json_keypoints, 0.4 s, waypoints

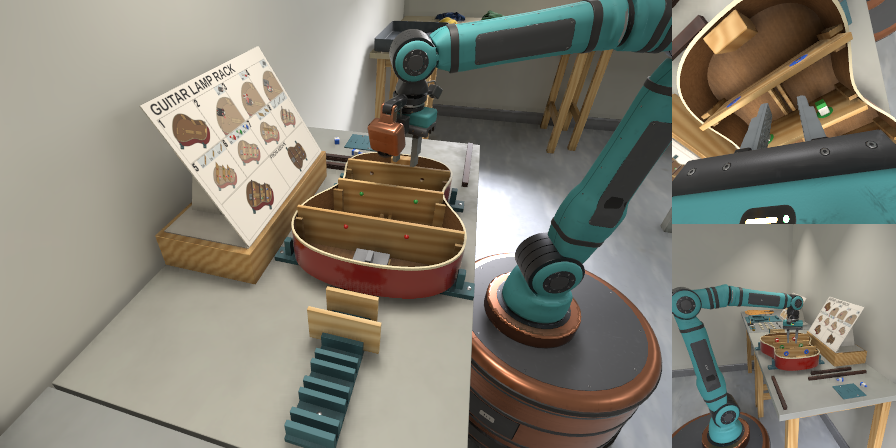R 476 -22 130, -2 -3 -100, -80 60 0, 34. Camera 635 788 549, 0 -80 -60, -100 1 -2
{"arm": {"points": [479.1, -18.4, 250.4, 497.8, -37.9, 130.4, 454.3, -5.5, 130.6]}}

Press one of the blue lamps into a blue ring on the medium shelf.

{"arm": {"points": [524.0, -156.6, 240.7, 528.1, -183.3, 120.7, 513.3, -131.2, 120.8]}}
